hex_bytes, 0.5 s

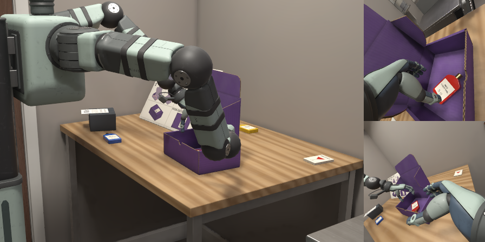R 85 374 1337, -60 17 78, 79 1 61, 75, tips 13 -4 104, 17 83 105, 3 83 105, -11 83 102. L 46 443 1589, 2 100 -1, -98 2 19, 68, tips 13 2 104, 18 -79 106, 3 -79 105, -11 -80 102. Base. Camera 1307, 0 25 97, 100 -1 0

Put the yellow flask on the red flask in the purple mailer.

8008008008008008001158008008008008008008008008008008008007FC8177F98008008002A2800800800800800800800800800800800800800800800
